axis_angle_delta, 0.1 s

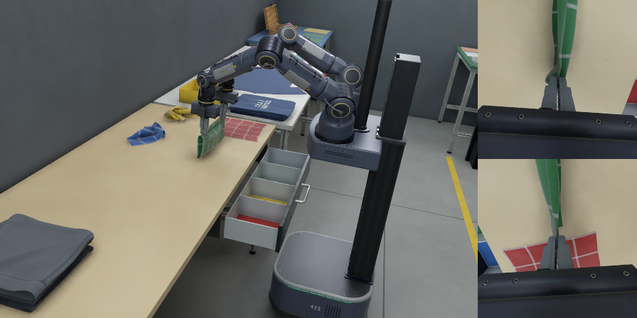R 577 39 922, 3 0 -100, 100 -5 3, 2. L 585 255 922, 3 0 -100, -100 4 -3, 2. Base. Camera -50 1929 1633, 25 -87 -42, -95 -31 8

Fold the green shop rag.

right position: -1.0 0.0 -1.0; rotation: -0.07 -1.00 0.00 3.0; gripper: 0.0
left position: -0.9 0.1 -0.9; rotation: 0.00 -1.00 -0.03 3.1; gripper: 0.0
base: 0.0 0.0 0.0
